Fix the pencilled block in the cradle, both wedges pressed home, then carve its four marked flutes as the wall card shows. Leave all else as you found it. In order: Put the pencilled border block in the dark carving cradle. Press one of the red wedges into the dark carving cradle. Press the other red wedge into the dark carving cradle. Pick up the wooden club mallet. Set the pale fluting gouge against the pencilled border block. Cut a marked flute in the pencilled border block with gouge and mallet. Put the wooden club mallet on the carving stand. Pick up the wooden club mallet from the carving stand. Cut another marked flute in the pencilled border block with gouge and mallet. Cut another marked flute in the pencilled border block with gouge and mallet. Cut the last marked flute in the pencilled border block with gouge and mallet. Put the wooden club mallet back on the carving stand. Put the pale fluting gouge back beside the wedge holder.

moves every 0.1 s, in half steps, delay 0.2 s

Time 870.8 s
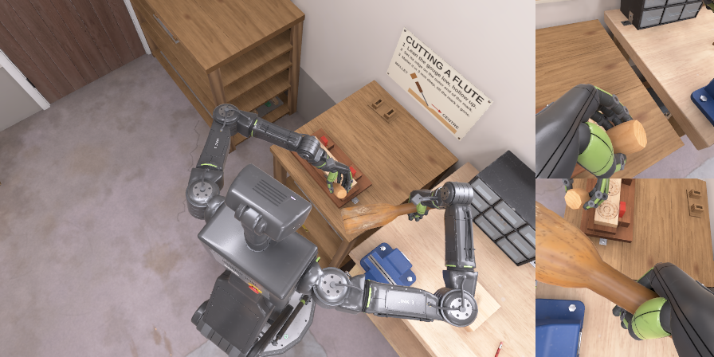C565 R608803355494590457479541589000t514551619i521547624m505536618r487547622l473548608e612766282 L556825387512578438411480458029t494476621i522434624m505430625r488427622l472432609e456781434

hold
Li499517494l502502500
hold
R501494506502500504500 L496492497
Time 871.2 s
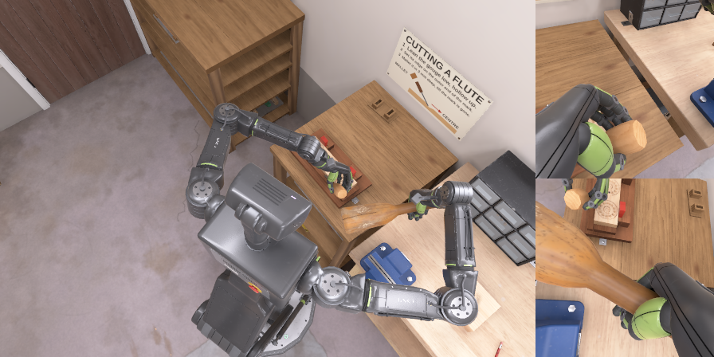C565 R608804356494590457479541589000t514551619i521547624m505536618r487547622l473548608e612766282 L556825387512577438411480458030t494476621i521434624m505430625r488427622l472433609e457780434

R509494516504498498500 L493484495501502497500
R522494533505496493500 L490472490503504496500r501503500l502501500
R537494553508496485500 L486460487505508497500
R548494567511496478500 L487460480507514496500
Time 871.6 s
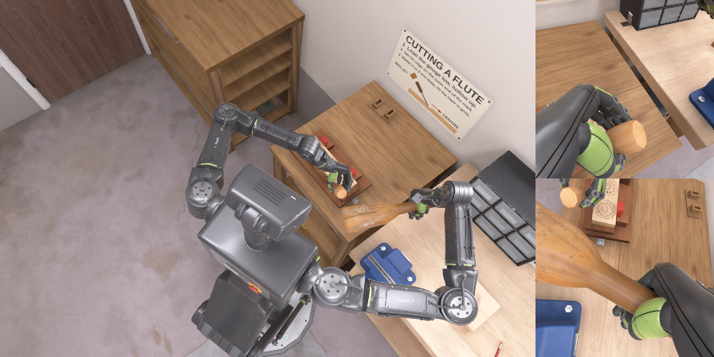C565 R609804357496591458479540589000t514551619i521547624m505536618r487547622l473548608e612766283 L556824386512577438411481458029t493476620i522434624m505430625r488426622l474432609e456779434

R553496574512494475500 L489468476509518495500t512467490i499514495r500505499l500501500
R554496575513494473500 L493484470512526493500t512468491l499500500
R554496575513494473500 L498500467518532491500
R556496574514494475500e494494553 L502510465519534490500
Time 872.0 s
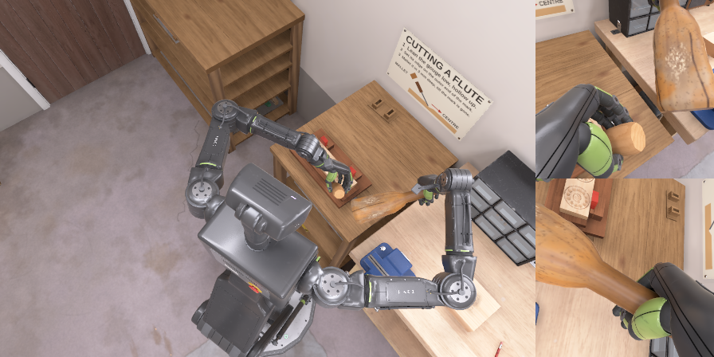C565 R620804371514592465483537591000t514551619i521547624m505536618r487547622l473548608e613765293 L554817383509580441407485465027t490475619i522436624m506430625r489425623l475430609e456776435

R556496574514492475500 L502514465518534491500
R557494576513492473500 L501514468518532491500
R557496581512494471500 L502514470518532491500e530496493
R552498576513494470500 L505516472519532492500
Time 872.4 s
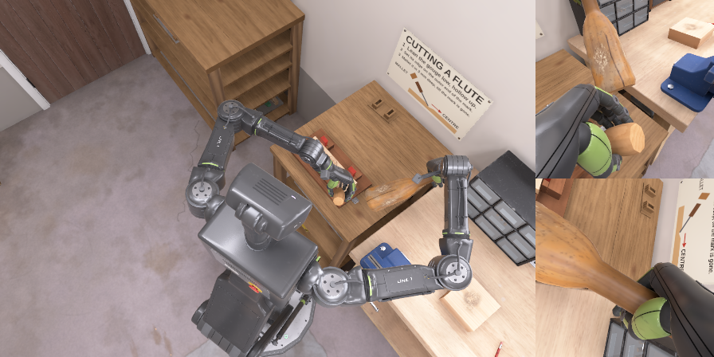C565 R634805388536590474486532594000t514551619i521547624m505536618r487547622l473548608e612765304 L554819376501587450401495488026t489475619i522437623m506430625r489425623l474429610e461776434

R544498565514492472500 L510520476518532491500
R526498548513492473500 L515524481518532491500
R503498530512494471500 L517526484518534491500
R478500514512494471500 L517526486518532491500
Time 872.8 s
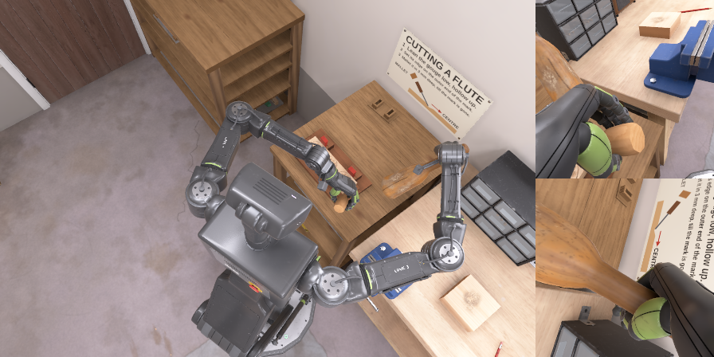C565 R647805404557581484488527596000t514551619i521547624m505536618r487547622l473548608e610766315 L556823371497593462401501512026t489475619i522437623m506430625r489425623l474429610e468776432

R463500499513494473500 L517528489519532490500i499512497m500510497r500505499
R457504491512494475500 L518532491518532491500
R458502493510494476500 L520538491516528491500
R466502496507494483500 L520544496514524492500
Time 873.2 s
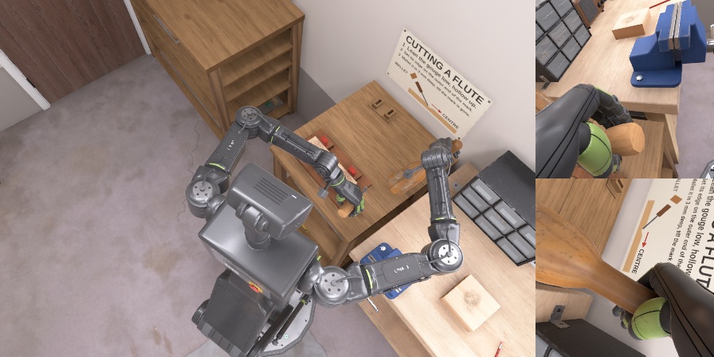C565 R645806409575566494489521597000t514551619i521547624m505536618r487547622l473548608e610769312 L560830369495597476407505536026t489475619i522437624m506430625r489425623l474429609e475778429

R476498497506496490500e501504497 L519548501512520493500
R487496498503498496500e500500500 L515548503509514495500
Re500498500 L513546500507510496500
R495494498 L509536500505508497500
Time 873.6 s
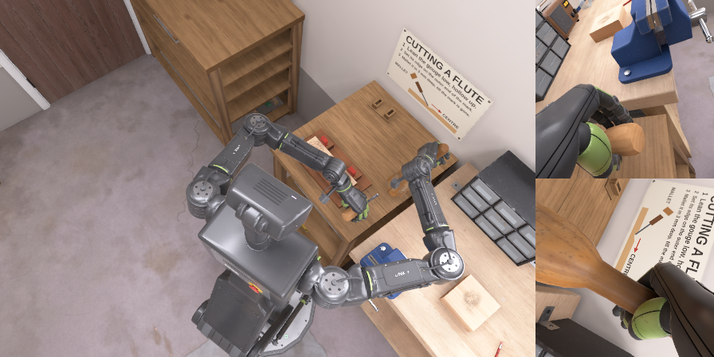C565 R639807408584554501488516598000t514551619i521547624m505536618r487547622l473548608e611771308 L565840368497599486416504554026t489475619i522437624m506431626r489425623l474429609e482783425

L504522500
L503506501501502497500
R496492500499500503500
hold
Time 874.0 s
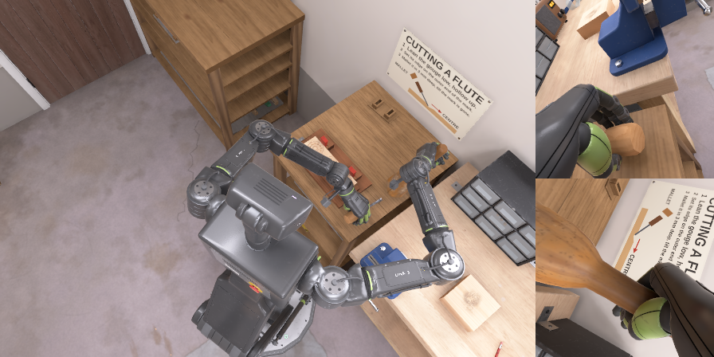C565 R639807408585553502488516598000t514551619i521547624m505536618r487547622l473548608e611771308 L568848369497599490419504559026t489475619i522437624m506431626r489425623l474429609e484788422

hold
R495494498
hold
L496498500
R495496503 L496498505
L496498505
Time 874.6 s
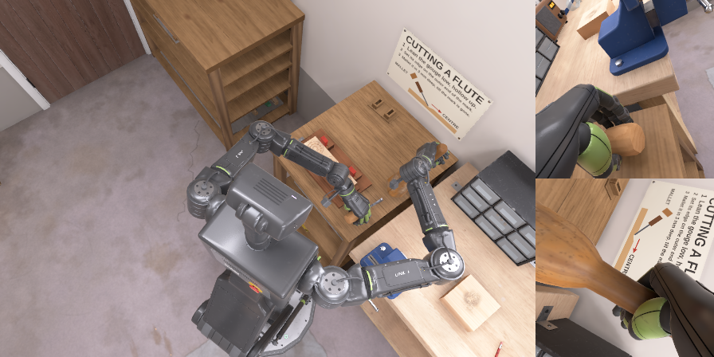C565 R639807408585553502488516598000t514551619i521547624m505536618r487547622l473548608e611771308 L569849369498599490420504559026t489475619i522437624m506431626r489425623l474429609e484788422

Li499512496l498502500
R496494500
hold
Lm499510496l500503499
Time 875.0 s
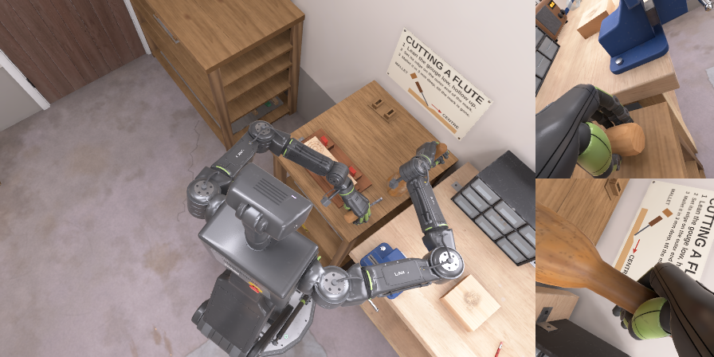C565 R639807409585553502488516598000t514551619i521547624m505536618r487547622l473548608e611771309 L568849370498599490420504559026t489475619i522437624m506431626r489425623l474428610e484789422

R495496498 L497502499
R495504498499500498500t515533476i497474484 L496510500
Rt508516491i498488494 L495516498
R495504498t500499500i500501500m500501500 L497516499
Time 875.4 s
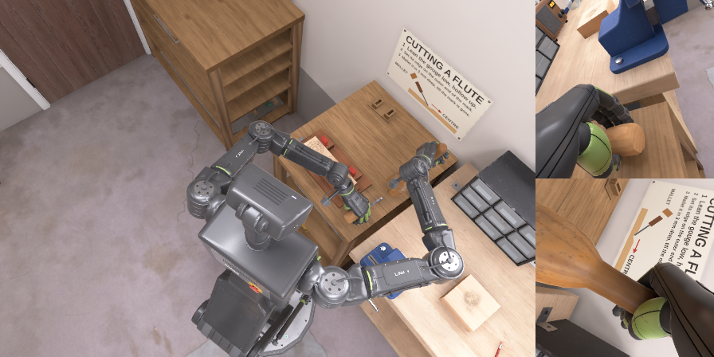C565 R639808409585553502488516598000t514551619i521547624m505536618r487547622l473548608e611772309 L569849370498599490420504559026t489475619i522437624m506431626r489425623l474429609e484789422

R494508497499500503500t500497500i500502500m500503500r500503500l500503500 L497514499
R491514496497498504500t500496501i500503500m500505501r500505500l499505500 L497510499
R488520495497498504500t500485503i500510500m499515504r500511500l499513501
R485520497498496505500t500478506i499512500m499517506l501509500 Lt512471493i499511496m500509496r500504499
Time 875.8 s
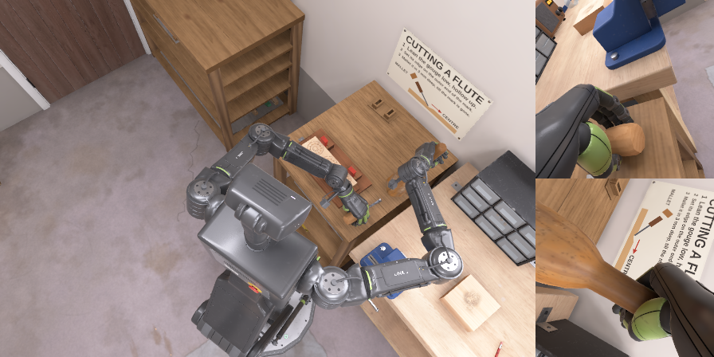C565 R638808409585552502488516598000t514551618i523550625m506537617r487548622l473549608e611772309 L568853369498599490420504559026t489475619i522437624m506431626r489425623l474429609e484791421

R482520496498496505500t500471507i500512501m499516507r500510500l500508500 L497498499t505487498i499505498m500504498r500502500l500501500
R484518495497496504500t498484504i499504501m499515506l500506500 L497498499502502499500t500501500i500499500m500499500r500499500l500499500
R484516495497496504500t500499501m499509503 L498498501502504499500t500502500i500497500m500497500r500497500l500497500
R485514497t500505500m499506502 L498498501502506499500t500504500i500495501m500495501r500495500l500495500e508492498
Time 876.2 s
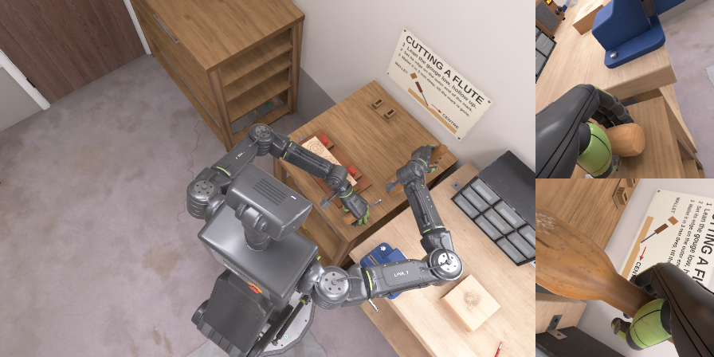C565 R636813408583555503485517597015t515528624i522563625m504554623r487560622l473561609e611774308 L568854369498599490420504559027t488476619i522437624m506430625r489424623l474429609e484792421

R490508499t500505500i499499500m500503501 L498498501502508499500t510513503i500486501m500488500r500489499l499488500e505496497
R496502500500498500500i499497500m501498500r500497500l500498500 L498496501503512496500t519516504i500483501m499488500r499489499
Rt500505500i500494500m501495500r500495500l500496500 L498496501503514496500t519510504i499487500r499496499l500494500
Rt500499500i500494500m500495500r500495500 L499498503505516497500t514503502r499501500l500497500
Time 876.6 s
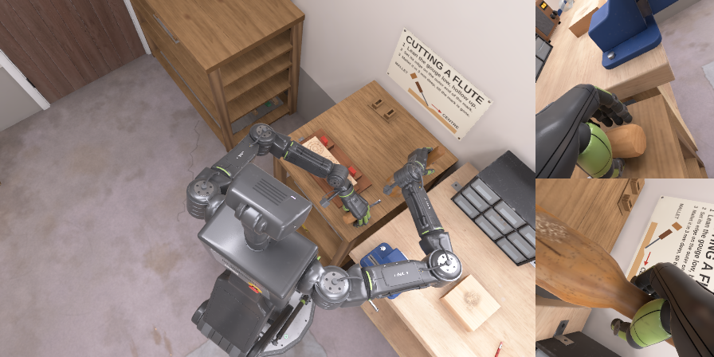C565 R634816408582557504483517597015t515532624i521562626m504561625r487562622l472564609e611775308 L569854370498600492423504564047t494485621i522426625m506421626r489415622l473419609e485791421

Ri500494499m500495500r500495500l500496500 L499498503505518497500t508499501i499498500m499499499r500503500
Ri500494500m500495500r500495500l500496500 L499498503507520496500t505499501m499500500l499498500
R497496499i500495500m500495500r500495500l500496500 L500498504506522494500r500501500
Rt501509498i500496498m500499499r500496500l500495500 L500496504506526494500t502499500
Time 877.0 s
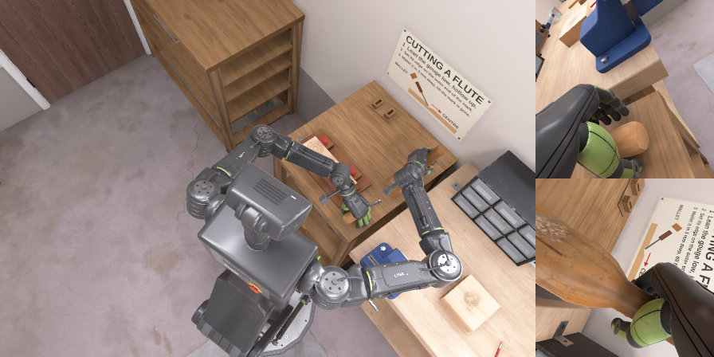C565 R634816408582557505482517597008t515532624i521555625m504555625r487556622l472559609e611775307 L569854371500600495432504573061t512492624i521416625m505416625r488415622l473414609e486792420

Rt503527491i499488494m500494497 L500496504508528493500
Rt506541478i498480489m501490494r500496500l501494500 L500498504508530493500
Rt507542471i498477486m501488493r501500500l501498500 L500500504507522496500
Rt508537474i497475485r501497500l500497500 L500498500
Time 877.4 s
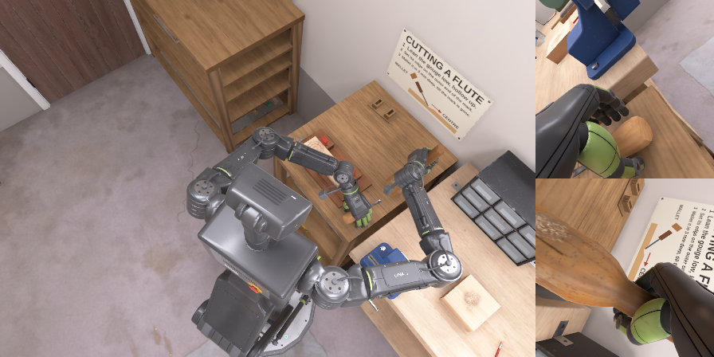C565 R634816408582557505482517597000t515542622i521550624m504549623r487551622l472554609e611775307 L570853372504600500448502585060t514490624i521416625m504416625r488415622l472413609e488793418

Rt508535476i497473484m500489494l500498500 L497496499
Ri497472483
Rt508535476m501489494
Rt507532479i497473485m499490494
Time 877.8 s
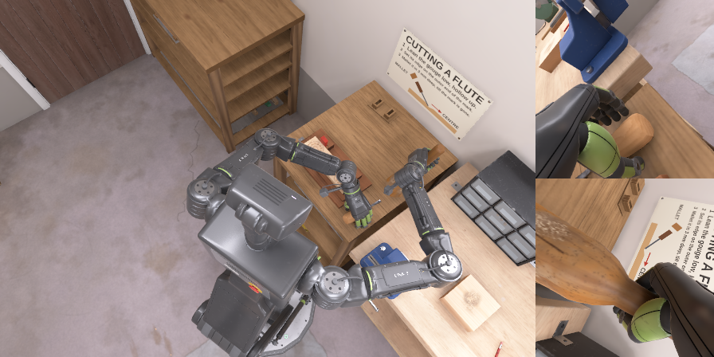C565 R634816408582557505482517597000t515547620i521550624m505548623r488548622l472550609e611775307 L570854372505600502454501589060t514490624i521416625m504416625r488415622l472413609e489793417

Rt505526485i497477488m500492496
R496498500t504519491i498480491m500494498
Rt503513495i498484493m499496499
Rt503517493i498482492m500496498
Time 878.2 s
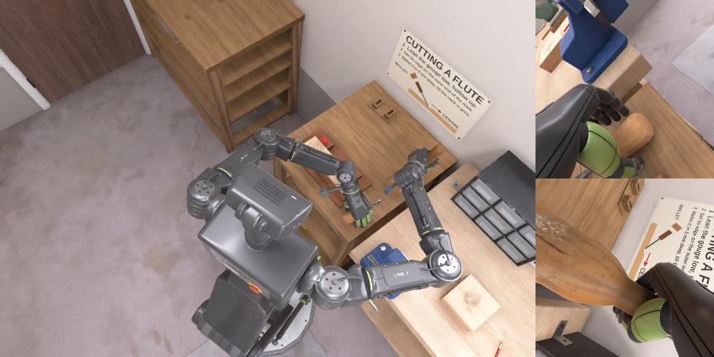C565 R634816408582556505482517597000t515546620i521551625m506547623r488547622l472549609e611775307 L570854372505600502454501589060t514490624i521416625m504416625r488415622l472413609e489793417

Rt505523488i498479489m500494496
Rt506528484i498476487m500493495
Rt507534478i497473484m501491494 L498498501t501498500i500501500r500505500l500505500
Rt509537474i497471482 L499498503500504500500t501487499i500506500m500503499
R497496499t509536475m502491494 L499500503500506500500t500494500m500505500r500505500l500506500
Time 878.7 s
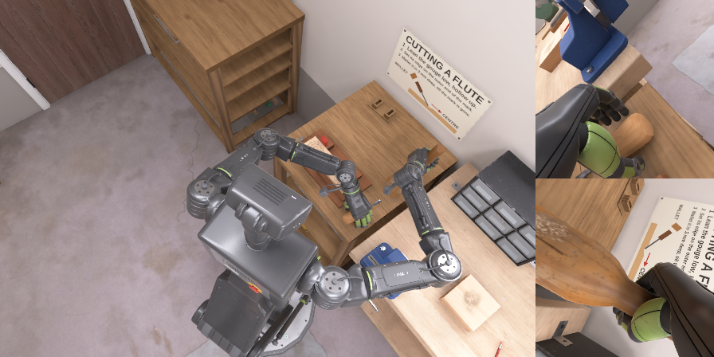C565 R634816408582556505483517597000t514545621i521550625m503546623r488547622l472549609e611775308 L570854372505600502454501589060t514490624i521416625m504416625r488415622l472413609e489793417

Ri497470482m501490494 L499500503t500496500i500505500m500505500r500505500l500506500
Rt508533480i497472484m501491495 L497498504500504500500t500498501i500505500m500505500r500505500l500506500
Rt506527485i497475486m500493496 Li500505500m500505500r500505500l500506500
Rt505520491i497478489m500495498 L497498499t500497500i500505500m500505500r500505500l500506500
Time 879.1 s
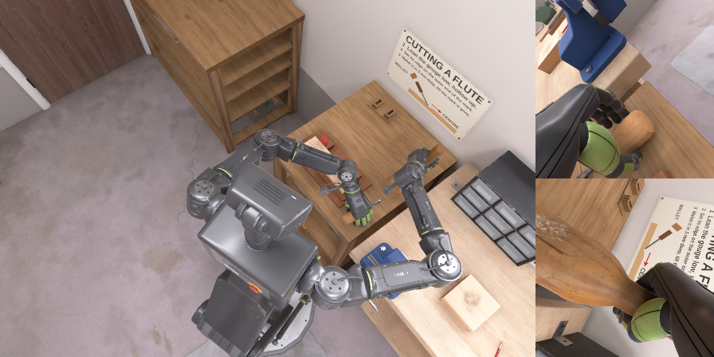C565 R634817408582556505483517597000t514546620i521549625m505546623r488547622l472549609e611775308 L571854373505600502456501590047t515483624i521422625m504420625r488422622l473421609e490793416

Rt505521490 Lt500496500i500504500m500505500r500505500l500505500
Rt507526486i497475487m502494497 Lt500496500i500504500m500505500r500505500l500505500
Rt507531481i496472484m502493495 Lt500501500i500499500m500505500r500505500l500505500
Rt508535477i496469481m502491494 Li500499500m500505500r500506500l500505500
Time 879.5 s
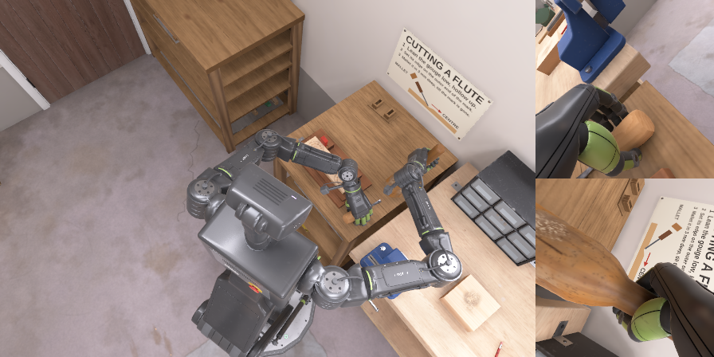C565 R634816408582556505483517597000t514546621i522550625m503545623r488547622l472549609e611775308 L571854373505600501457501590038t515480624i521427625m504426625r488428622l473428609e490793416

Rt508537475i496468480m501490493 Lt500496500i500502500m500501500r500502500l500501500
Lt502479496i500510498m500503499l500499500
Lt503466489i499517495m500506497
Lt504462485i499520494m500510496r500501500
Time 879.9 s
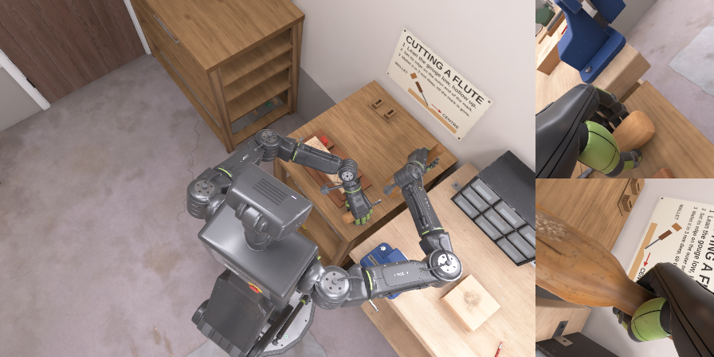C565 R634817408582556505483517597000t514547620i521549625m504545623r488547622l472549609e611775308 L571854373505600502457501590037t515481625i521427625m504431626r488434622l473434609e490793416

Ri496468480 Lt503464486i499521494r500507498
Li500524493m501513496l500501500
Rt509536476
hold
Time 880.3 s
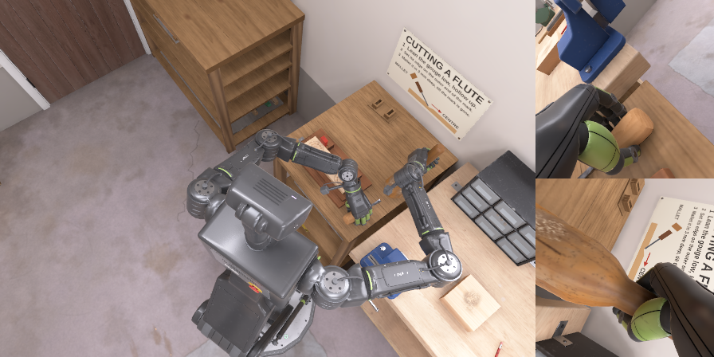C565 R634817408583556505483517597000t515547621i522549625m505545623r488547622l472549609e611775308 L571854373505600502457501590032t516475624i520427625m504429625r487433622l473432609e490793416

hold
Ri496467479 L495488498500498500500
R496494500 L492476498499496498500
R496490500 L486460496497496499500e492476515
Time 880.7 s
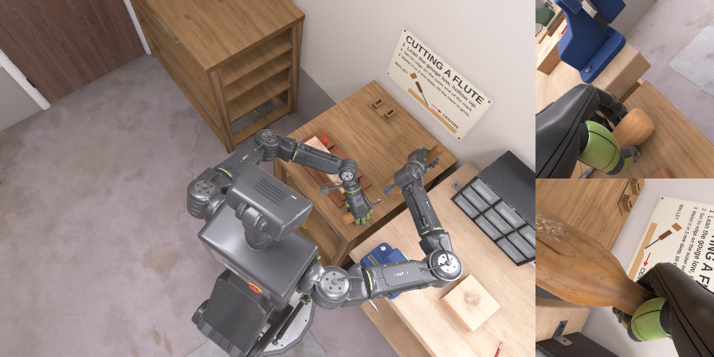C565 R634817408583556505483517597000t515547621i522550625m505545623r488547622l472549609e611775308 L571854373505600501457501590032t516476624i521428625m504430625r487435622l473433609e490793416

R496486500 L482446496496494502500
R497482499499500503500 L479434495496490502500t501464485
R501482497498502505500 L477428494496488502500
R509480495497504511500 L474432498493482504500
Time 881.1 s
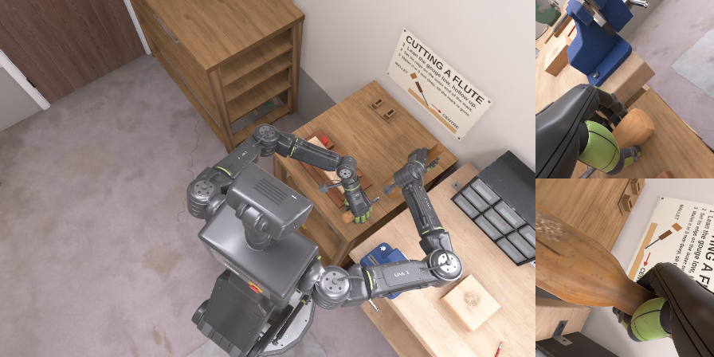C565 R634816408583556505483518597000t515547621i522550625m505545623r488547622l472549609e611775308 L569847373504600500454502589032t516476624i521428625m504430625r487435622l473433609e488789420

R513478495493504517500t509535477 L471442502491476505500
R520476496492504523500 L472456504488472504500e469474523
R524478494492506527500i496466478e499478514 L473464505487470505500
R524480489490508528500e498478517 L471470509486468508500
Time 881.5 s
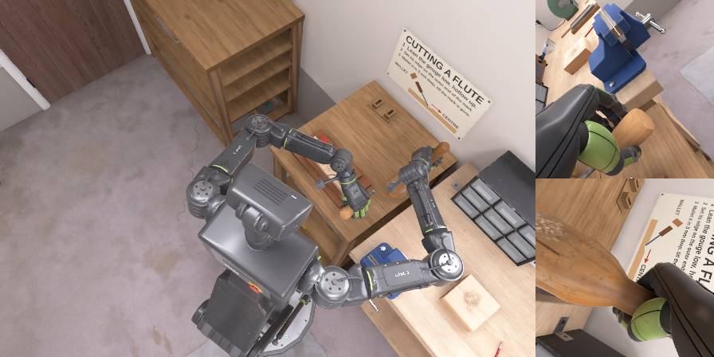C565 R636814407579561501484519597000t515547621i522550625m505545623r488547622l472549609e611772308 L564833372502600496443504582032t516476624i521428625m504430625r487435622l473433609e482782425

R517480486488508529500e497480515 L471470509486466508500
R499482473489506531500e500486504 L470474512486464508500
R481478460489506531500e504486491 L476472515487464505500
R457482441487508534500e506490477 L482478521487464505500
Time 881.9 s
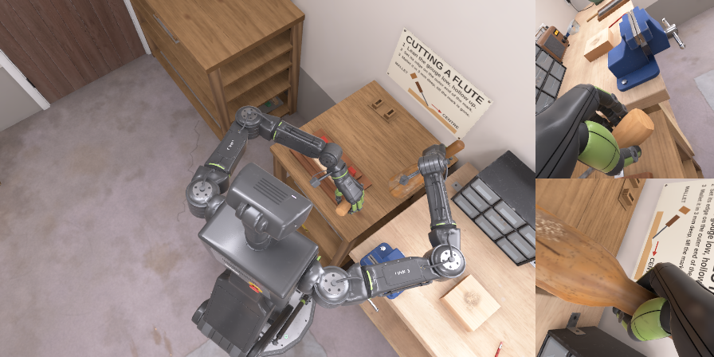C565 R642811405567574492485524596000t515547621i521550625m505545623r488547622l472549609e611768310 L558827374499599486424508565032t516476624i521428625m504430625r487435622l473433609e474777430

R440482430486510537500e505488468 L487484527486466508500e484494504
R431482423484510538500e505490463 L492488532486466508500
R430484420484510538500e504494461 L495490532488468507500
R427484419483510541500e503496460 L496490534488468507500
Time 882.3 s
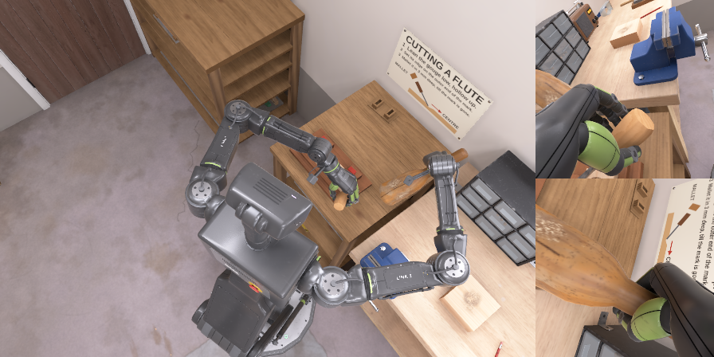C565 R634809393548586482484528595000t515547621i521550625m505545623r488547622l472549609e612766304 L555823378499597476410510542032t516476624i521428625m504430625r487435622l473433609e466774433

R427484419483512541500i496466477e501494456 L496492534488466507500
R430484420483512541500 L495496532488468504500t500464486i499522494r501506498
R430486422482510539500i496466477 L492504527488472504500
R435488426484510538500t509535478 L492508518491478505500
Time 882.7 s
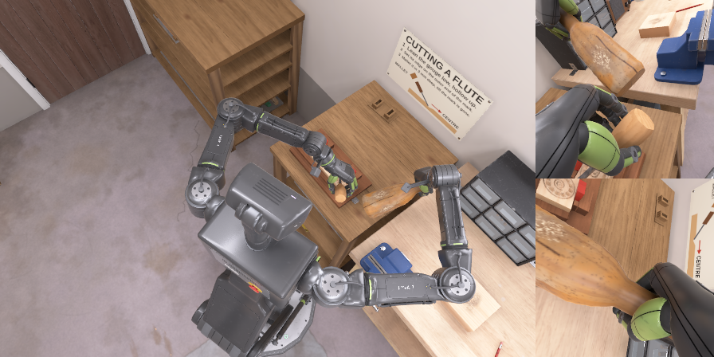C565 R619807376524592470483534592000t515547621i521549625m505545623r488547622l472549609e613764293 L555821385501594467402507517032t516476624i521428625m504430625r487435622l473433609e460773434

R443490436487508534500 L492512511495484503500
R459492454491506525500 L494510506498490501500
R473492471493504517500 L495508503
R483494486i496466477 L496504500500498500500
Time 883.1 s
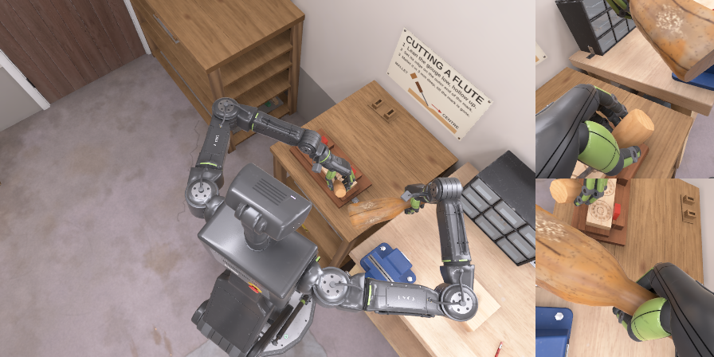C565 R605805360500592460480539590000t515547621i521549625m505545623r488547622l472549609e612765283 L554823389505592461400505500032t515476624i521428625m504430625r487434622l473433609e456774435

R492496498497502506500 L496500500
hold
hold
R497494499501500506500 L498500501498500501500
